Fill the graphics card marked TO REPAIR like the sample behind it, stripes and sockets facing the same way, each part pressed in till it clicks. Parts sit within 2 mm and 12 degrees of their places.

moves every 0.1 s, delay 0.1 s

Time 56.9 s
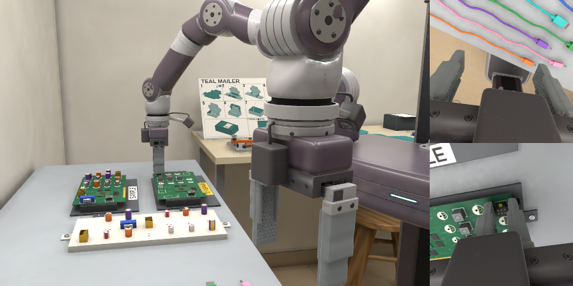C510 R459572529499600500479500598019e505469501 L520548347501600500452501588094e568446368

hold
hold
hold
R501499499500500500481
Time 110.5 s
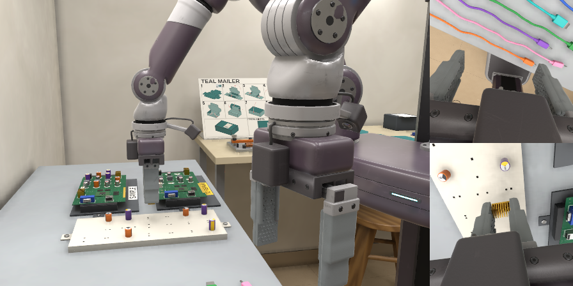C510 R466566456499600499479501598023e510454463 L520548347501600500452501588094e568445368

R501499564
R502501559
R502503550
R501508537
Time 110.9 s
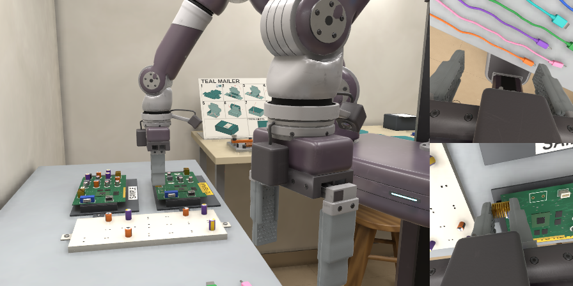C510 R466566482499600499479501598023e510455476 L520548347501600500452501588094e568445368

R501512525
R501509513
hold
hold
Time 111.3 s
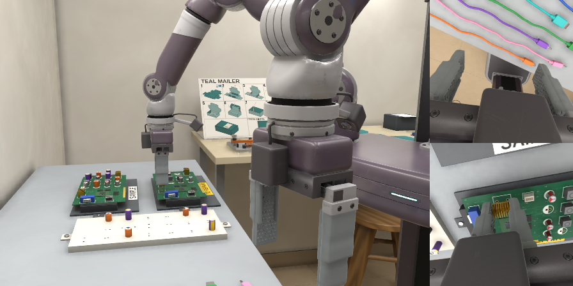C510 R466570491499600500479500598023e508458480 L520548347501600500452501588094e568445368

hold
hold
R501503500
R501507500
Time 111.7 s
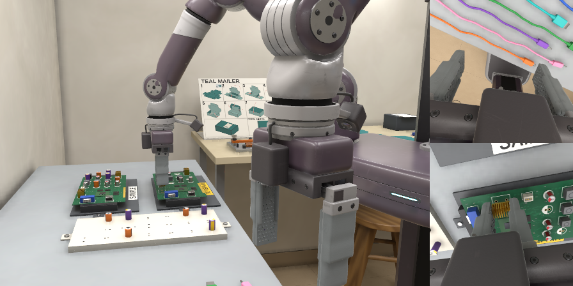C510 R466570491499600500479500598023e508458480 L520548347501600500452501588094e568445368

R501509499
R501508499
R501508500
R501508500
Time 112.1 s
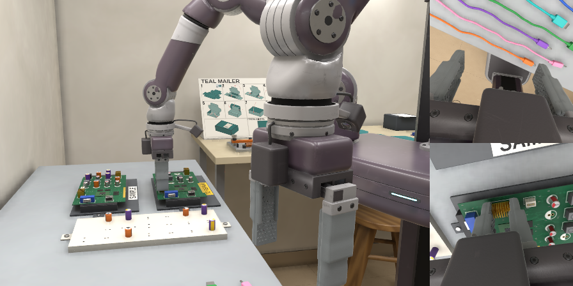C510 R466574491499600500479500598023e506460480 L520548347501600500452501588094e568445368

R501504500
R501499500
R501498500
hold
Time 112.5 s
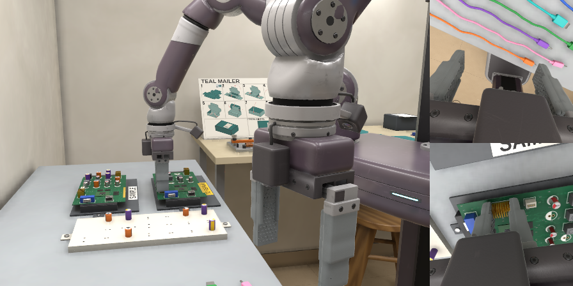C510 R466574491499600500479500598023e507460480 L520549347501600500452501588094e568445368

hold
R501498500500500500510
R501498500500500500506
hold
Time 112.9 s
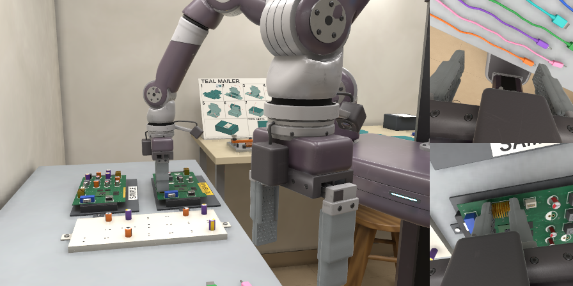C510 R466574491499600500479500598033e507460480 L520548347501600500452501588094e568445368

hold
R501498499
R501490499
R502482498
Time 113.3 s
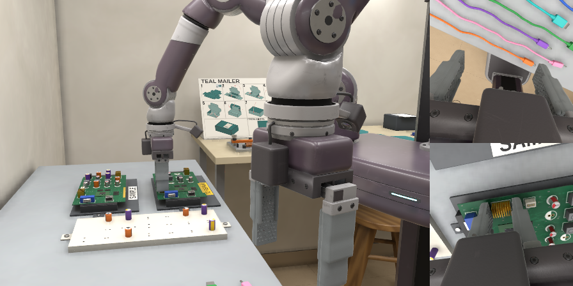C510 R466572491499600500479500598029e507459480 L520548347501600500452501588094e568445368

R507484489
R513491477
R520495462
R526497450e511486474 Le500501500
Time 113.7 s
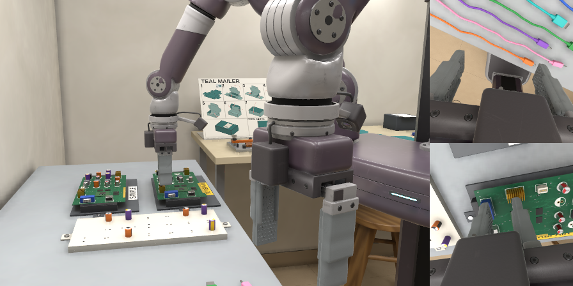C510 R471568481499600500479500598029e512454474 L520548347501600500452501588094e568445368

R529499444
R528502446
R522506460
R513509476
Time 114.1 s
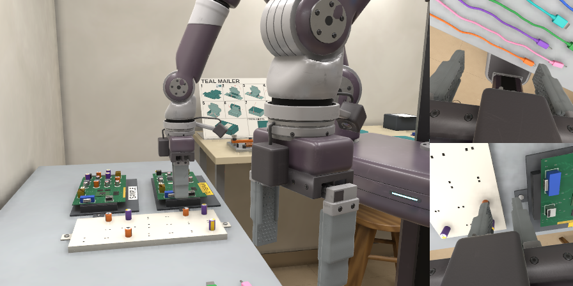C510 R482569459499600501479499598029e516451462 L520548347501600500452501588094e568445368

R506507490
hold
R501499500
hold
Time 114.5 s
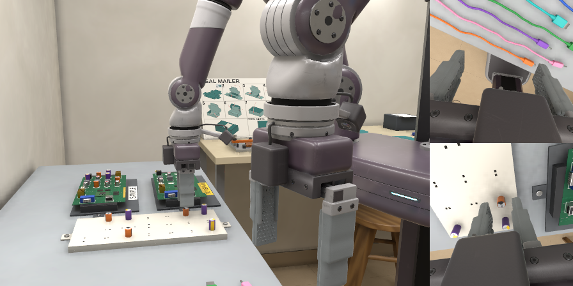C510 R483571457499600500479500598029e515452461 L520548347501600500452501588094e568445368

R501500500
R501507500
R501513500
R501512500
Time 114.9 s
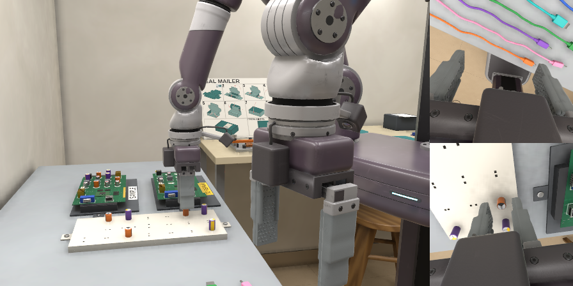C510 R483574457499600500479500598029e513454461 L520548347501600500452501588094e568445368

R501508500
hold
R501500500
hold
